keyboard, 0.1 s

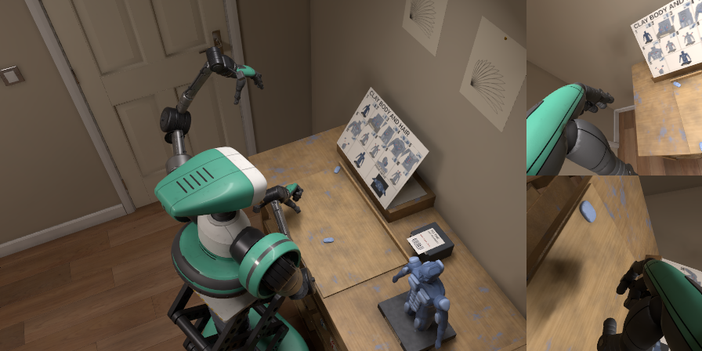R 13 1538 1216, 60 80 -7, -8 15 98, 22, tips 17 21 107, 17 72 107, 6 44 74, -10 40 66, -22 40 59. L -147 1099 1392, 0 100 0, -74 0 -68, 96, tips 15 12 123, 21 -106 124, 4 -106 125, -13 -107 122, -28 -104 102. Base. Camera 1633, -6 74 67, 100 9 0

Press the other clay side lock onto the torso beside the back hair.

R> a17 f10 w13 i3 q3 j1
